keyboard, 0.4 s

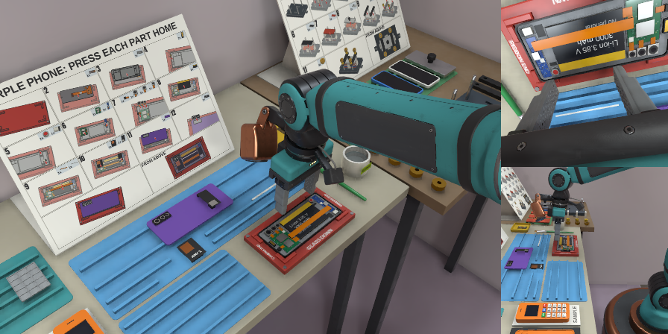R 86 667 642, -4 100 4, -73 0 -68, 66. Camera 702, 0 68 73, 100 0 0

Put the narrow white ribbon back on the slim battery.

> a30 f8 w46 i3 j3 z44
